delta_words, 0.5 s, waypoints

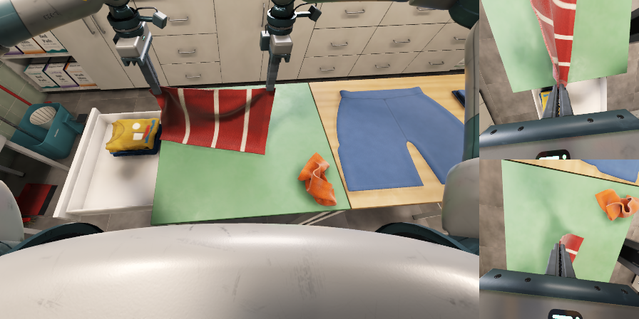R 100 437 491, 0 100 -7, 6 -7 -100, 3. L -264 429 467, 0 100 -7, 7 -7 -100, 3. Base. Head 0 63. Camera 1468, 0 89 45, 100 0 0

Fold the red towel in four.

R left 3 down 42 away 37 tipnear 1 open 1 L left 3 down 42 away 36 tipnear 1 open 1 B500500500
